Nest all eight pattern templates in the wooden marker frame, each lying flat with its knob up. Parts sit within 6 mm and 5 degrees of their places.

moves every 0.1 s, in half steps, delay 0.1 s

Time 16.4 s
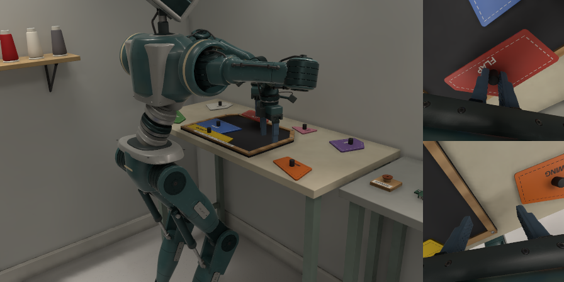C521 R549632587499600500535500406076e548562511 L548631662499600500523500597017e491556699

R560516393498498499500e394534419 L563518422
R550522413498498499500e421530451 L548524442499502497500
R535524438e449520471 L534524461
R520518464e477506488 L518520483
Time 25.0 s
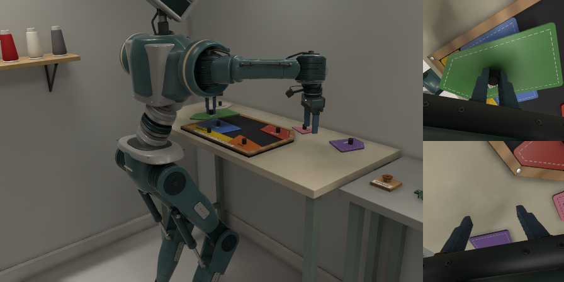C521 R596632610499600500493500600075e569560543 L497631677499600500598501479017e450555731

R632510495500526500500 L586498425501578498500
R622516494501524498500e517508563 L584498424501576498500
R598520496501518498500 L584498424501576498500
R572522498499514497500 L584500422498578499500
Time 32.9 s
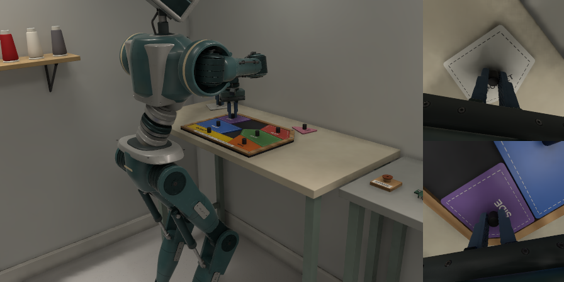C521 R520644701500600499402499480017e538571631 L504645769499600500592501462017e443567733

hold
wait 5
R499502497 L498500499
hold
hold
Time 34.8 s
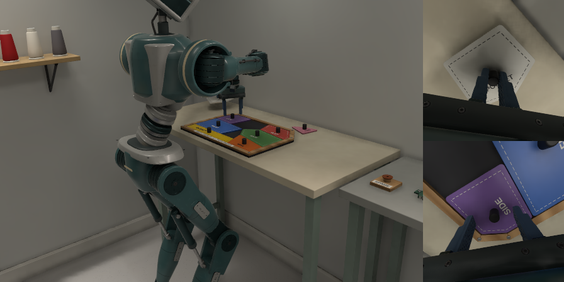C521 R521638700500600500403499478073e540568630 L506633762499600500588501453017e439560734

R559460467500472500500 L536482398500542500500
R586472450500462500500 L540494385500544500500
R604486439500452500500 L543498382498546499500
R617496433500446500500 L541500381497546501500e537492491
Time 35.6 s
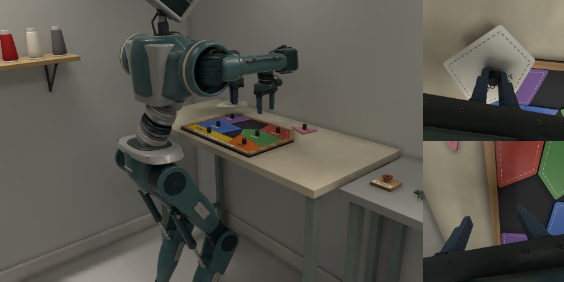C521 R561632676499600500438500422075e564563603 L523631715499600501542501409017e452557730

R621502432498444499500 L539500382498546499500
R615512432498446499500 L539502382500546500500
R605516437500450500500 L539504382500546500500
R584520450500458500500 L535510392500542500500
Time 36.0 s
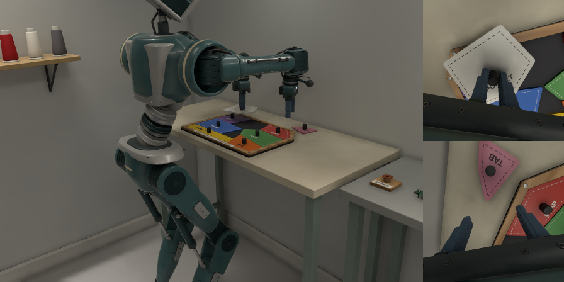C521 R585634662499600500471500404075e569564591 L531631691500600501510501400017e467557723

R560522465500470500500 L531518405500536500500
R533520481500482500500 L525524430500528500500
R517514493501492498500 L516524452498520499500
R504506499 L508520475498510499500
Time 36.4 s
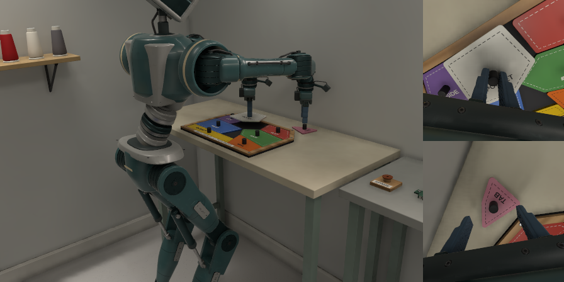C521 R594638657499600500486500401075e570566589 L536636675499600501488500401017e477561716

L503514490
hold
hold
L499500502
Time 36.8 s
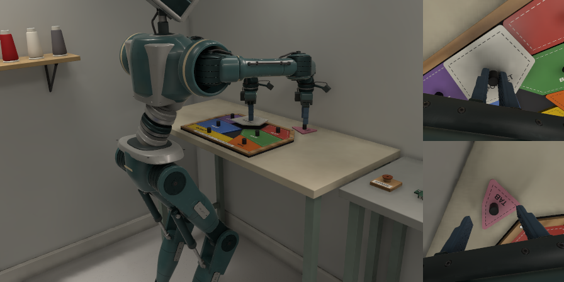C521 R594638657500600500486500401075e570566588 L537638674500600500487500401017e478562715

hold
L500500500
hold
R500508500500500500460 L500502500
R501524498500500500460 L500508500
R501536496500500500460 L500512500
R501538498500500500460 L500514500
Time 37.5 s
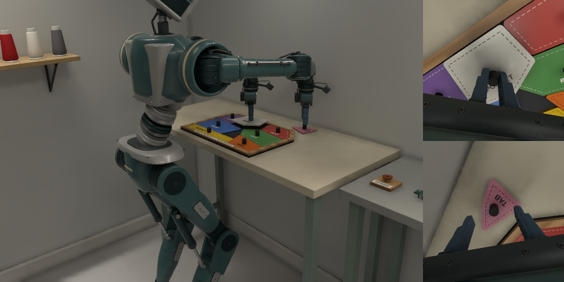C521 R594641657500600500486500401059e569568589 L537639674500600500487500401017e478563715

R500528500500500500460 L500514500
R500516500500500500465 L500514500
L500512500
R500502500 L499510497
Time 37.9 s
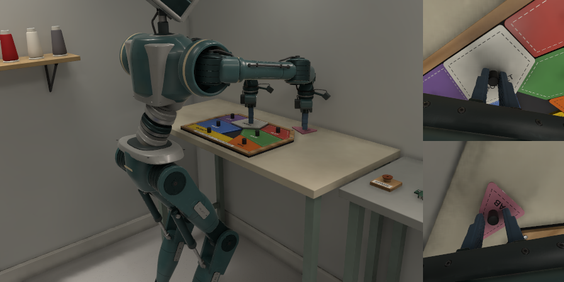C521 R594646657500600500486500401023e569570589 L537642674499600500487500401017e478565715

L499506497
L500504500
hold
hold
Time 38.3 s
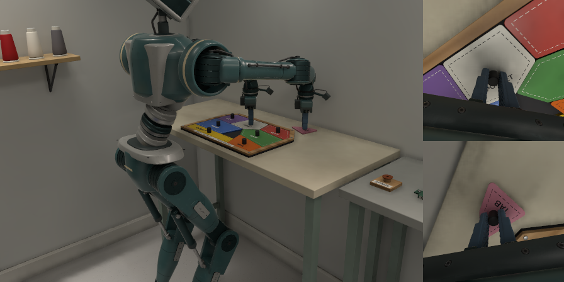C521 R594646657500600500486500401017e569570590 L537643674500600500487500401017e478565714

L500500500
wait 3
R500490500 L500500500500500500540
R498478499 L500498500500500500540
R494460498500504500500 L500486500500500500540
R484450497500508500500 L498468499500500500540
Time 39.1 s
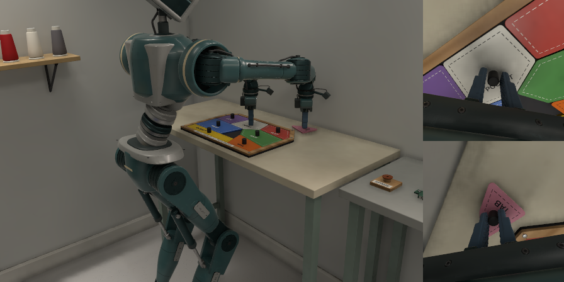C521 R594643656500600500486500401017e570568588 L537643674499600500487500401033e478565715

R462448494500520500500 L493446502500500500538
R440454491500532500500 L485430508
R412470486499546502500 L466422520
R390484483499558502500 L445424534e443448540
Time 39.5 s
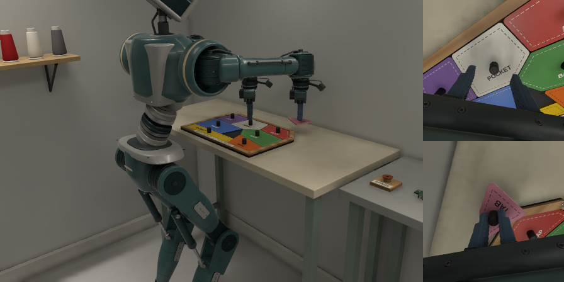C521 R584633655500600500469500405017e571563583 L534631675500600500487500401069e474557718

R377494483497566501500e503484484 L419436549e458466524
R373498482497568501500e503486497 L399452557e398466555
R373500482499568502500 L388476564
R372502481500568500500 L383494569
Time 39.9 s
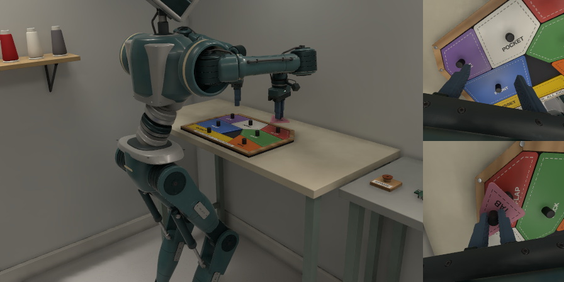C521 R559632652500600500430500429017e572560581 L517619685500600500487500401076e454550729

R371502483500570500500 L383500567
R373506482499568502500 L386502566
R384512483499564502500 L399502557
R397518485500556500500 L417502547
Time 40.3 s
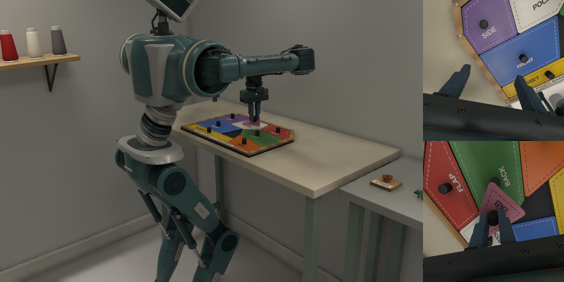C521 R533632649500600500405500469017e570562587 L493619698500600500487500401076e426552735

R423522490500542500500 L443502534501502503500e425504499
R447524493500530500500 L463502522e453500497
R474520496499516502500 L484500510
R490516499499506502500 L495500503
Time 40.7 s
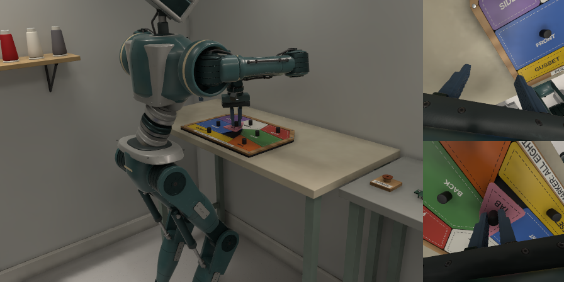C521 R518637647500600500400500496017e568565594 L482619704500600500486500401076e415553734

hold
hold
hold
hold
hold
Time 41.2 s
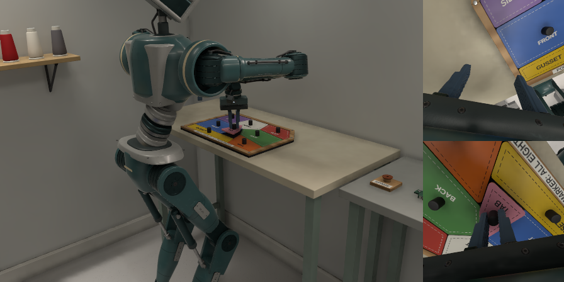C521 R518638647500600500400500497017e568566594 L482619705499600500486500401076e415553734

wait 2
R502504501
R500508500
R500512500502500501500
R498514499
R500514500
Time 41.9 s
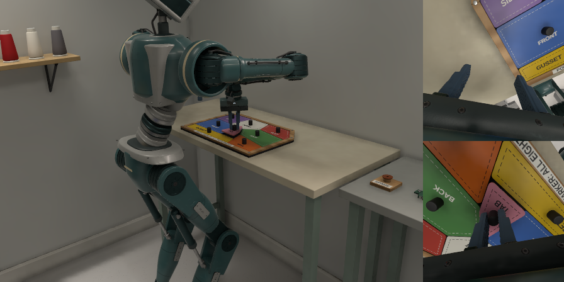C521 R518641647499600500400499497017e568567594 L482619705499600500486500401076e415553734

R500514500
R500512500
R500508500
R500506500
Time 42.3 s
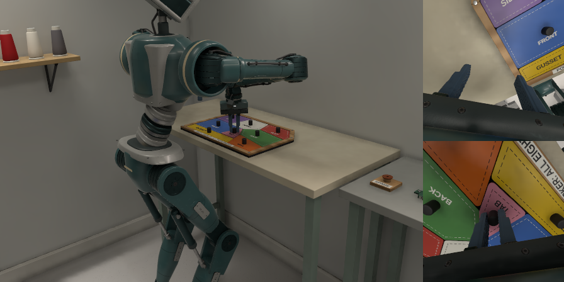C521 R518643647499600500400499497017e568569594 L482619705499600500486500401076e415553734

hold
R500502500
hold
hold
R500500500500500500540
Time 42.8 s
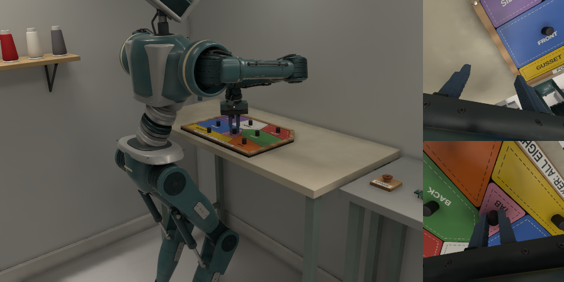C521 R518644647499600500400499497017e568569594 L482619705499600500486500401076e415553734

R500498500500500500540
R500488500500500500540e502484501
R500472500500500500540
R501452498500500500535
